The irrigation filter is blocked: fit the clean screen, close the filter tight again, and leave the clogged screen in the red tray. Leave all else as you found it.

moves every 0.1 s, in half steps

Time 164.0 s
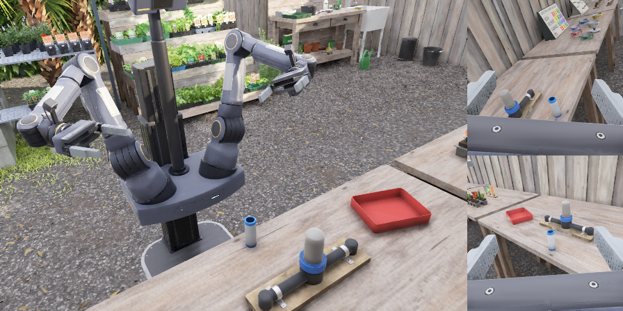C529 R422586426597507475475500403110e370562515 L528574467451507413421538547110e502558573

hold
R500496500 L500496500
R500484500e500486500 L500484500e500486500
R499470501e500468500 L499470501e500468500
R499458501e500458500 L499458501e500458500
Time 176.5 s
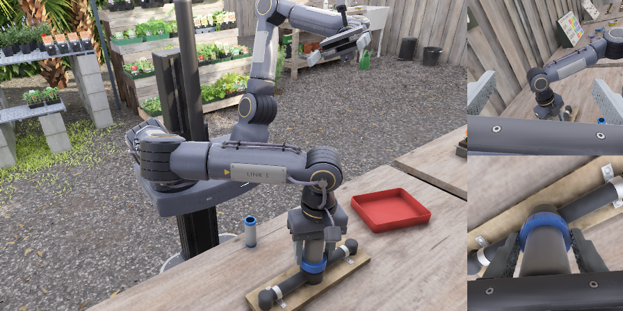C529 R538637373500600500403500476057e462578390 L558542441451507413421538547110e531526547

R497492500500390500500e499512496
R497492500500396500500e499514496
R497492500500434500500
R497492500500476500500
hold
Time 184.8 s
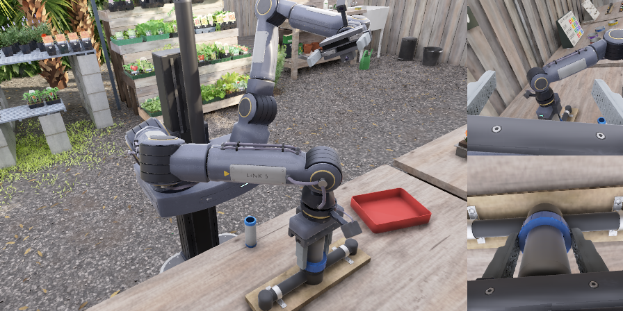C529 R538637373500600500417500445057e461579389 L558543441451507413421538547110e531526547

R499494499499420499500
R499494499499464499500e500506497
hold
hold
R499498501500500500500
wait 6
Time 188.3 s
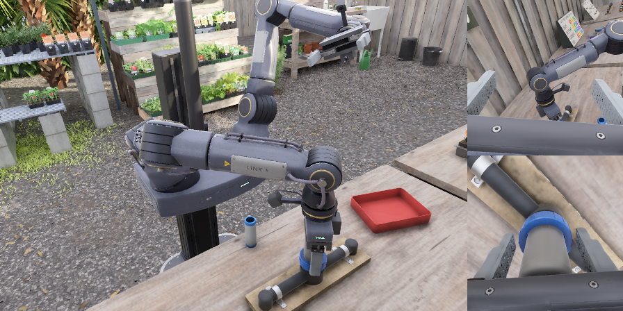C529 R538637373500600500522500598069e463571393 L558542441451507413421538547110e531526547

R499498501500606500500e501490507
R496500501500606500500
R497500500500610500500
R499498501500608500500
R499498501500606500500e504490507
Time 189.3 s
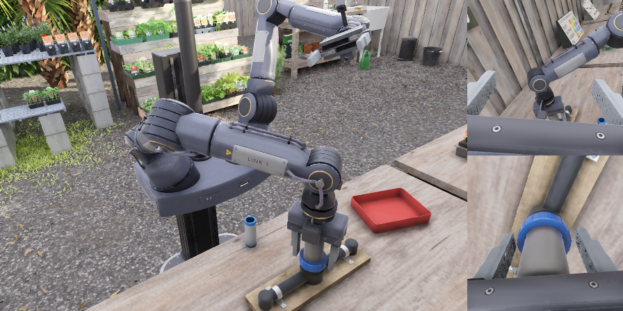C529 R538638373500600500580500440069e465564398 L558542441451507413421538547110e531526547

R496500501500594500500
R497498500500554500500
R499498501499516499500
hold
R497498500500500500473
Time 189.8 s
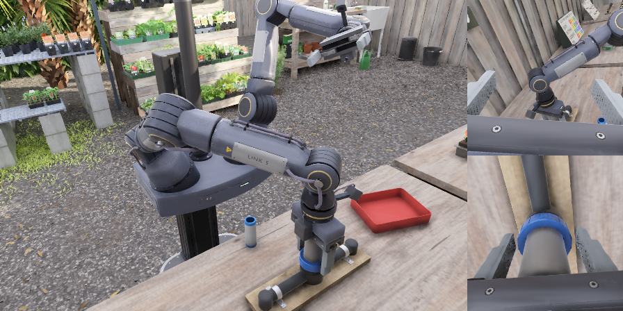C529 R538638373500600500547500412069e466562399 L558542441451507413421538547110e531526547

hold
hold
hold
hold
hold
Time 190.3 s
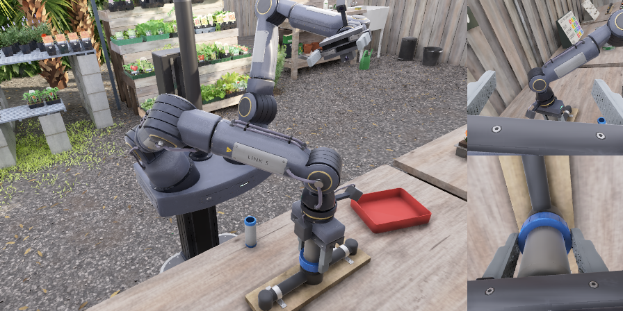C529 R538638373500600500547500412057e466562399 L558542441451507413421538547110e531526547

R500500500499486499500
R500498500499446499500
R500498500499410499500e493516487
R499498501499394499500
R499498501501394499500
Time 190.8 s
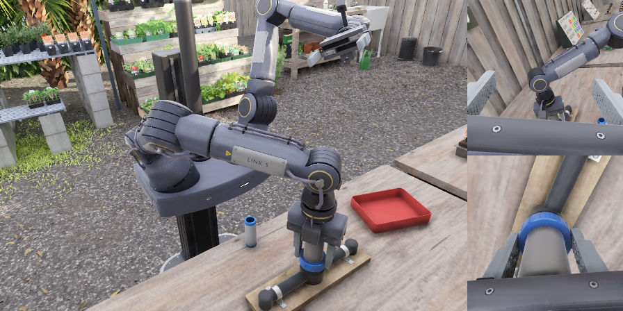C529 R538638373499600500591500459057e465564397 L558543441451507413421538547110e531526547

R499496501501392499500
R499496501501394499500e493516487
R499496501500392500500
R497494500500392500500
R497494500501392499500e494516489
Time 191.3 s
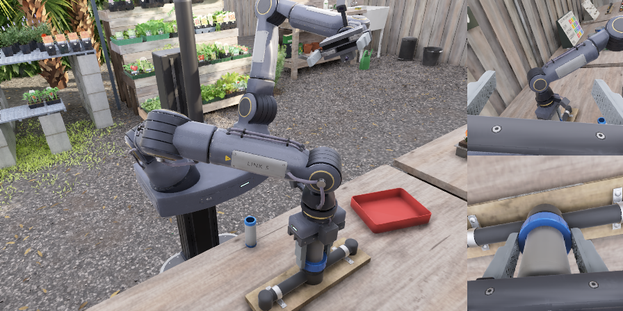C529 R538638373499600500584501554057e464568395 L558542441451507413421538547110e531526547

R497494500501392499500
R497494500501394499500
R497494500501394499500e496516490
R497494500501394499500
R497494500501394499500
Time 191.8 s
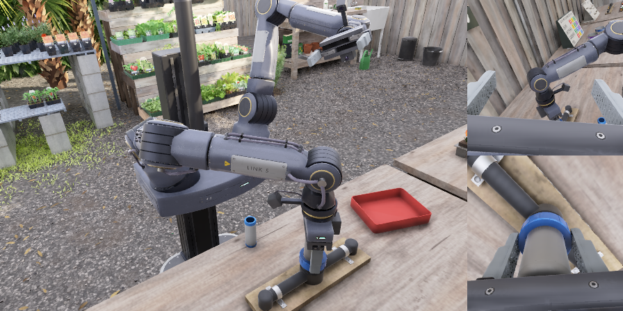C529 R538637373500600500501500600057e463571392 L558542441451507413421538547110e531526547

R497494500501396499500e499516493
R497494500500392500500
R497494500500394500500
R497494500500394500500e501514493
R497494500500392500500
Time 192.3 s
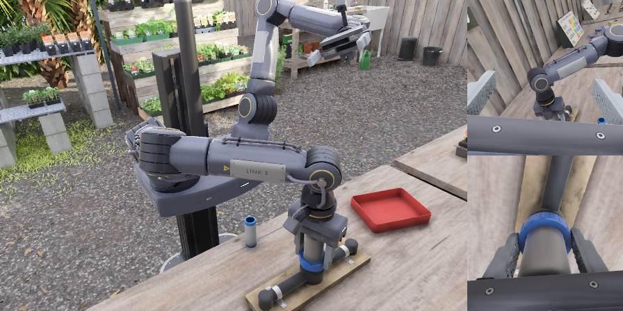C529 R538637373500600500416500555057e462575391 L558542441451507413421538547110e531526547

R497494500500392500500
R499494499500394500500e501514496
R499494499500392500500
R499494499500394500500
R499494499499394501500e500514497
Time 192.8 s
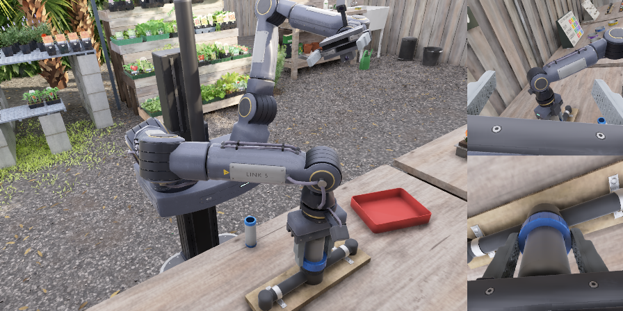C529 R538637373500600500408500460057e461578389 L558542441451507413421538547110e531526547

R499494499497392500500
R497494500500406500500
R499498501500446500500
hold
R499500504500498500500
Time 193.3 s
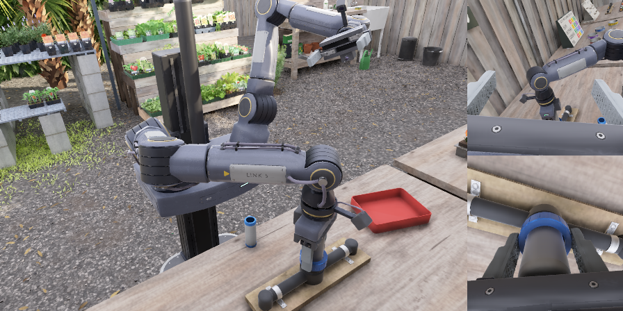C529 R538637373500600500441500419057e461579389 L558543441451507413421538547110e531526547

hold
hold
R497502500
R497504500500500500512
hold
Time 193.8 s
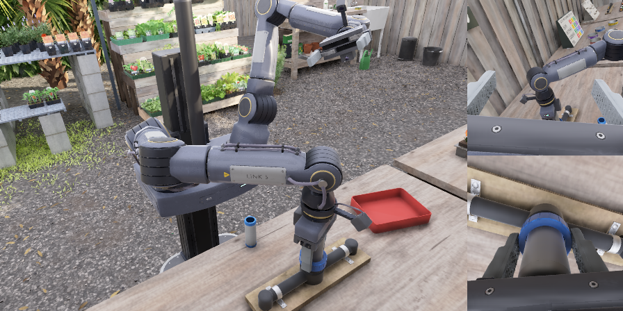C529 R538637373500600501441501419057e461580389 L558542441451507413421538547110e531526547

hold
hold
R499498501
R499488501
R499476501
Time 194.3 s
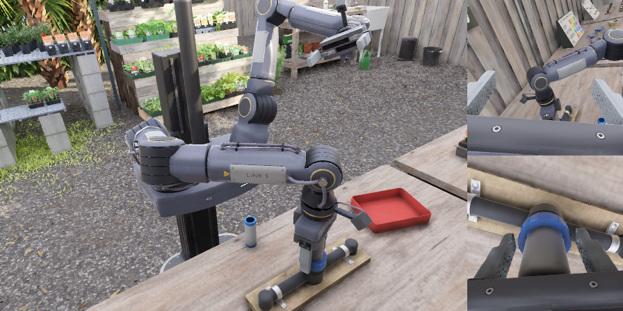C529 R538636373500600500441500419069e461579389 L558542441451507413421538547110e531526547

R499470501
R499472501
R499482501
hold
hold
R497500500500500500460
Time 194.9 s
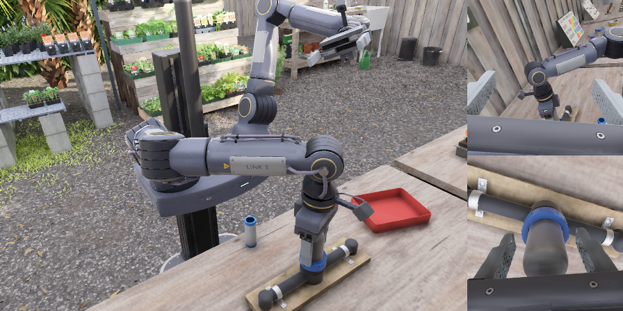C529 R538631373500600500441500419069e462577390 L558542441451507413421538547110e531526547

R497500500500500500460
R497498500500500500460
R499498501500500500460
R499498501500500500473
hold
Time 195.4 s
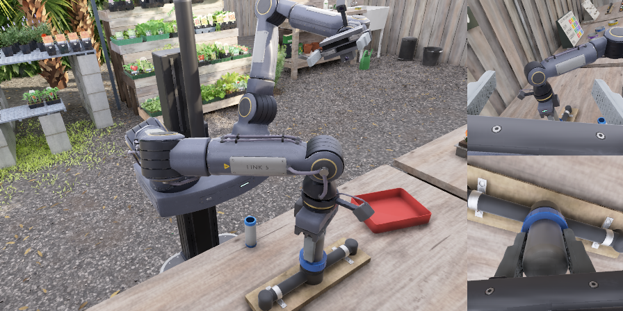C529 R538632373500600500441500419040e462577390 L558542441451507413421538547110e531526547

hold
R497492503
R497486503
R499484501
R500488500
R499492501
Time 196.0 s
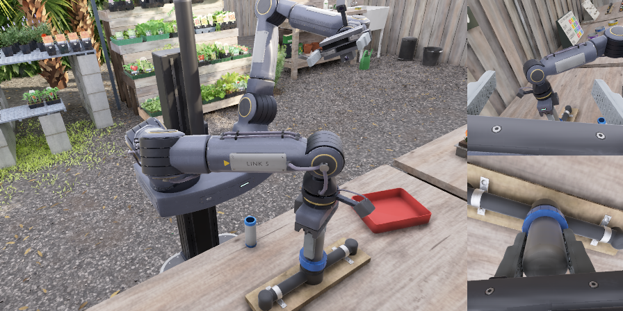C529 R538629373500600500442500419040e462576390 L558542441451507413421538547110e531526547

hold
R497496500
hold
hold
hold
R499486501e500502500 L496510493503498500500
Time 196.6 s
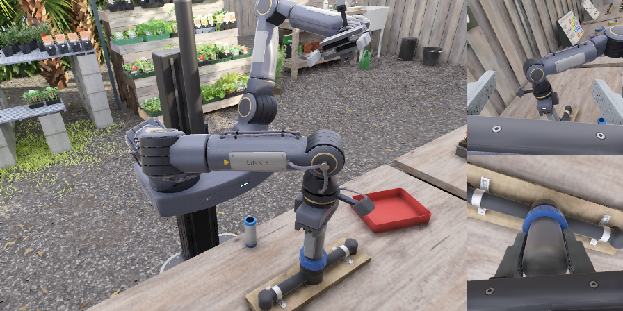C529 R538628373500600500441500419040e462576391 L558543441452507413421538547110e531526547

R499468501e501496504 L493522482508496500493
R497446500 L487542465516494498500
R499428501 L483560449523492500487
R496420501 L481572439525490500500
R494420500 L481580434528490500491
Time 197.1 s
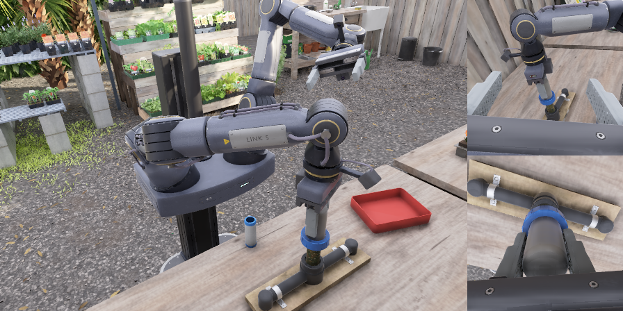C529 R538612373500600500441500419040e464570394 L554558428458523412417530548092e534525543

R487436493500502500500 L481582434528488500500
R474454483500506500500 L481582434530488498494
R453472471500512500500 L480582432530488498500
R435486458500516500500e449496481 L481580434528488500494
R422494448500520500500e439500477 L480578435528488500500
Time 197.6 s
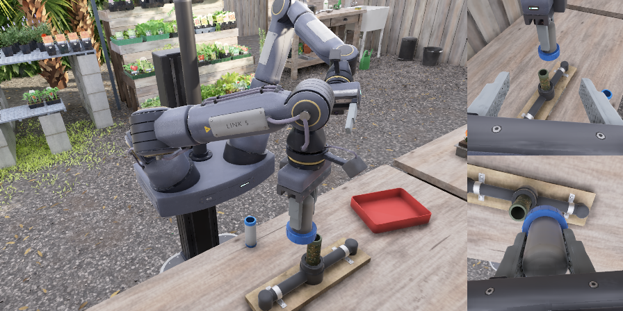C529 R527603365500600500434500425040e459565394 L550580410466547418413517546079e543524529

R413498440500522500500e433498479 L480580435531488500494
R410498440500522500500e433498482 L478578437530488498500
R410496440500522500500e439498488 L481580437528488500495
R416496446500520500500e448498491 L481582437528488500500
R432498455500516500500e460500495 L482578441528488500495
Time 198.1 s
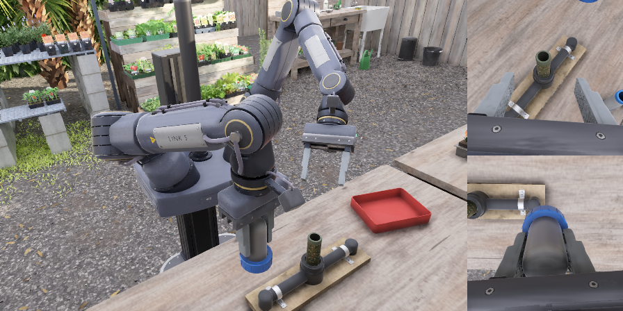C529 R506603351500600500421500438040e441564390 L545600394474566430409506540068e548527504

R453498471499512501500e475502497 L483568446525490500500
R470498482499508501500 L485558455523492500500
R486498492500504500500 L493538470514494500500
R491498497500502500500 L496522484508496500500
L497512492
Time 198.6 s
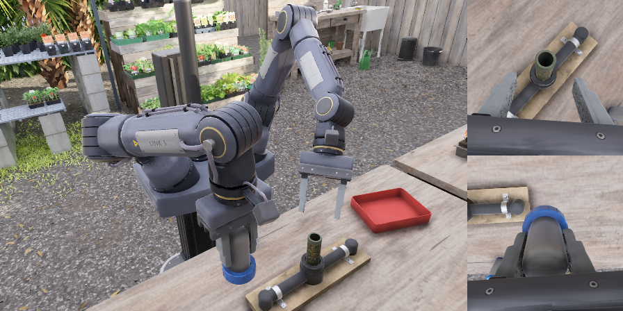C529 R498603345500600500417500444040e437564389 L542614382478578441406500534063e542530485

L499506496501498499500
hold
hold
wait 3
R501498504 L499496504
hold
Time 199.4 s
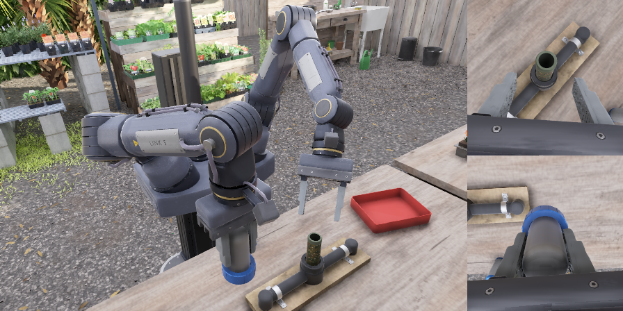C529 R498603345500600500417500444040e437564389 L541615382479578441406500534063e542531484

hold
hold
L497508497500500500496
L494520489500500500491
R500498503 L490540473
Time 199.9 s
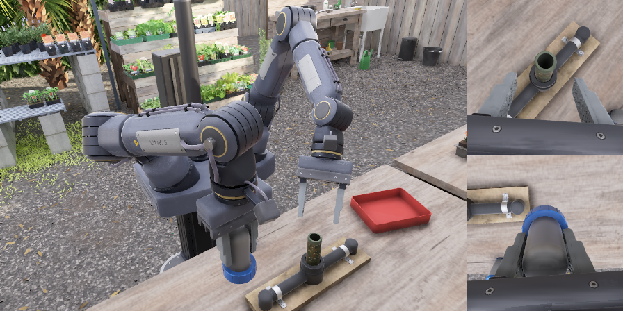C529 R499603346500600500417500444040e437564389 L541617381479578441406500534063e542531483

L485554461
L484558459
L487550465499500501500
L490536476
L494522486
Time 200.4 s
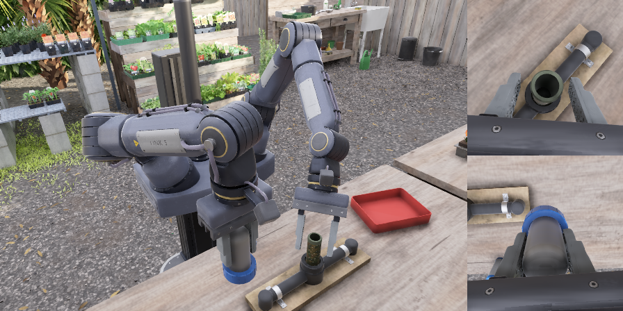C529 R499603346500600500417500444040e437564389 L537631371479578441406500534054e543540470

L496512493500500500500
L497506497
hold
L499498501
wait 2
L500498503500500500460
L500498503500500500460
L500498503500500500460
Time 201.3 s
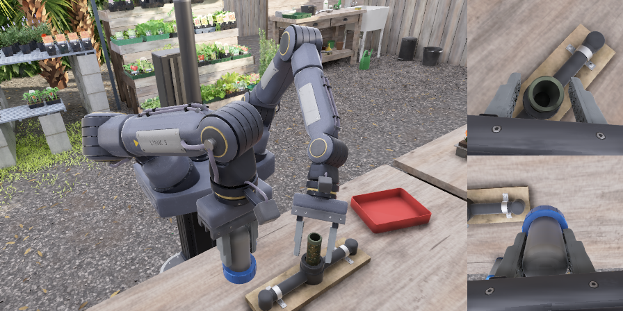C529 R499603346500600500417500444040e437564389 L537633369479578441406499534054e542541468

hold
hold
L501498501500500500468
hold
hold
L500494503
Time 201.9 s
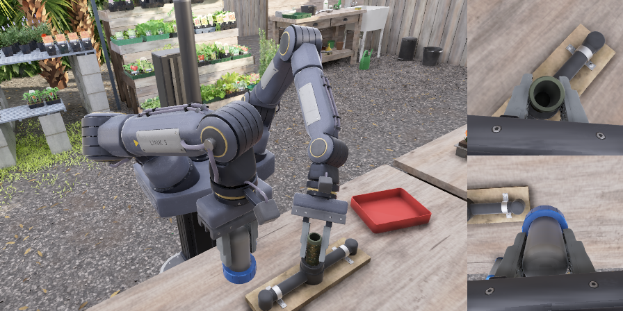C529 R499603346500600500417500444040e437564389 L537633369478578442406499534028e542541468

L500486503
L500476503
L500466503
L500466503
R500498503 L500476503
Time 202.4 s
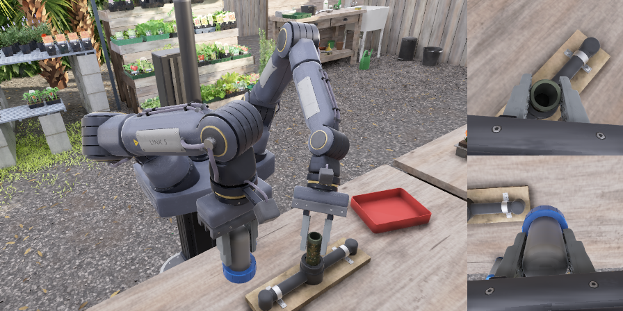C529 R499603346500600500417500444040e437564389 L537627369479578441406499534030e541539470

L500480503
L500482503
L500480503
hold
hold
